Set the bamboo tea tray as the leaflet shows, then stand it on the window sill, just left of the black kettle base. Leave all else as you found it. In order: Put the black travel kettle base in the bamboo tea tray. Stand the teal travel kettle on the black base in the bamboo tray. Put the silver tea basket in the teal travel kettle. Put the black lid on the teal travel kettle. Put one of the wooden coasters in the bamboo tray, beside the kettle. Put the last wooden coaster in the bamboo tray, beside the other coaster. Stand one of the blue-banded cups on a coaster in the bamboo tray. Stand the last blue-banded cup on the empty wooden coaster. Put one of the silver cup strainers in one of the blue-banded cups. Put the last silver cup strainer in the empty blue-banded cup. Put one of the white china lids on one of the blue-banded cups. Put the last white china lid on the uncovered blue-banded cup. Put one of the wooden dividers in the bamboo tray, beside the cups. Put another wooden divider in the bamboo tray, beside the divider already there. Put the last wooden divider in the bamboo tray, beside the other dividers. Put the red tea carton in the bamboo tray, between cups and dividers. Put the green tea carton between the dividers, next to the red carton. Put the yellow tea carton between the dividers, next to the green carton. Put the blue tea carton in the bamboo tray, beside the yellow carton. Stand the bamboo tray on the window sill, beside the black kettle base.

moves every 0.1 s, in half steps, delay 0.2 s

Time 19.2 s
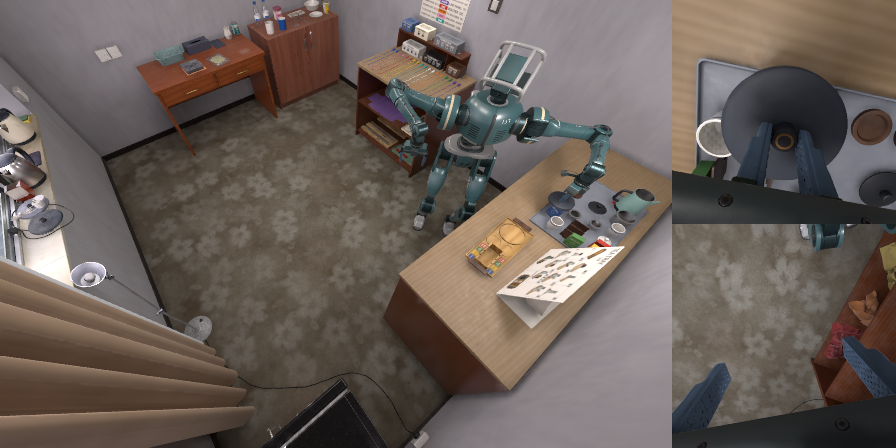C558 R595777524501600500595499470110e572712595 L785796467501600500582499557024e827741525

L405508447
L405512447
L405514447
L407516447e429482417
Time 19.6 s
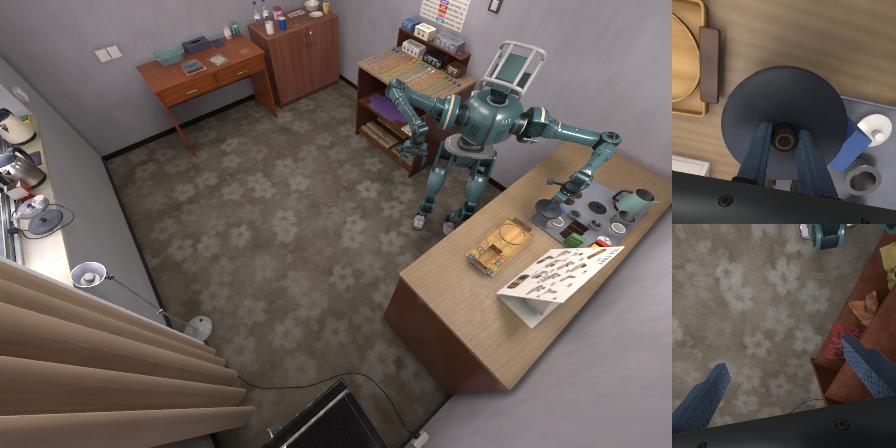C558 R595777524501600500595499470110e572712595 L764798455501600500582499557024e817735503

L407520447500500502500e422482422
L409524446
L414532450
L425540456
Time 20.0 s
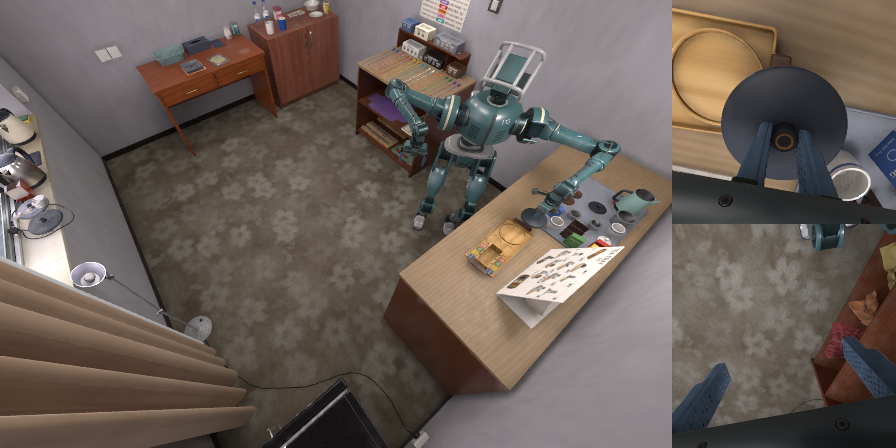C558 R595777524501600500595499470110e572712595 L744803443501600500582499557024e800732486

L440544464
L462542477
L482534488
L497520494
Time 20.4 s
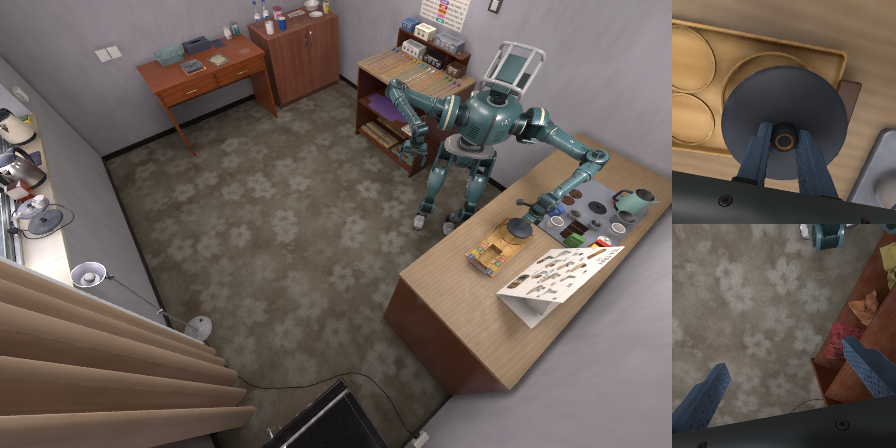C558 R595777524501600500595499470110e572712595 L729812435501600500582499557024e786736477

hold
hold
L500498500
hold
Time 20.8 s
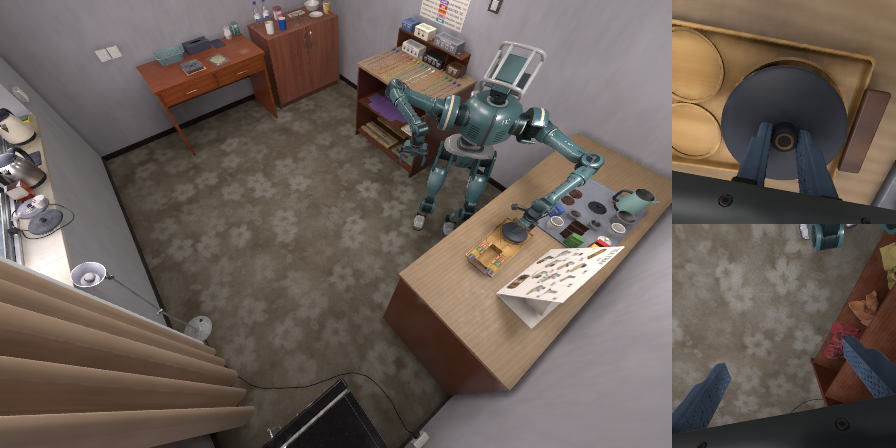C558 R595777524501600500595499470110e572712595 L727815434500600500582500557024e785738477

hold
L501512504498500498500
L501522506495500497500
L499524506
L498518502
L500512500
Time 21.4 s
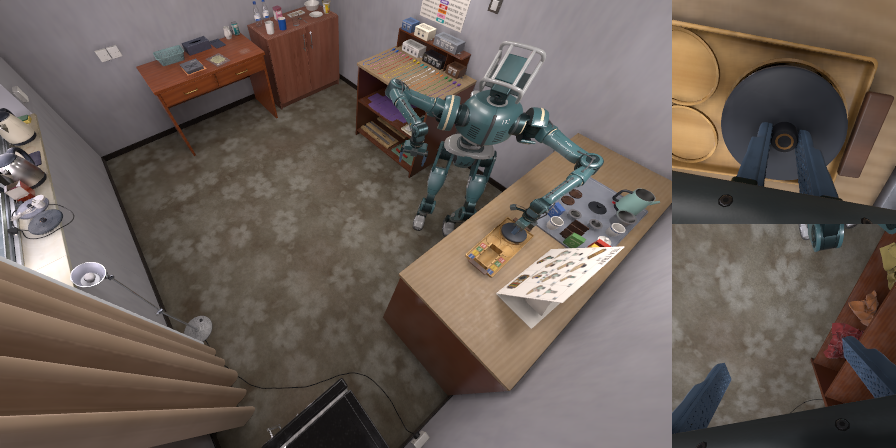C558 R595777524501600500595499470110e572712595 L727819435502600498582500557024e784739476

hold
hold
L500502500498500500511
hold
